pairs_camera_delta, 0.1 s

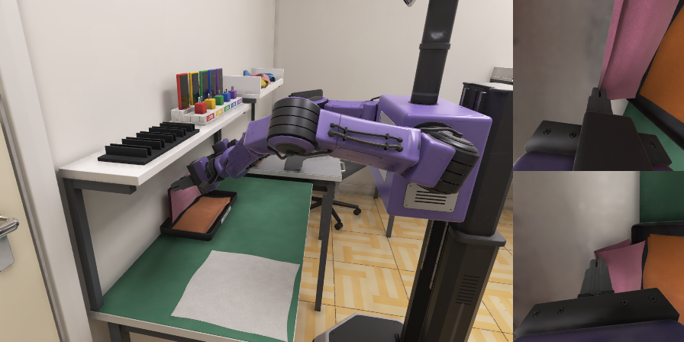R -196 -28 1150, -88 34 33, 42 88 23, 2. L -241 45 956, -88 33 33, 42 88 23, 2. Base. Camera 1254, 2 -94 -35

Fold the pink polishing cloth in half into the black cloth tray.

R: position x=-10 y=+1 z=+4 rotation rx=+0.4 ry=-0.2 rz=+0.5 grip=-2 | L: position x=-9 y=+2 z=+3 rotation rx=-0.1 ry=-0.1 rz=+0.4 grip=-2 | base forward=+0 left=+0 turn_left=+0.0
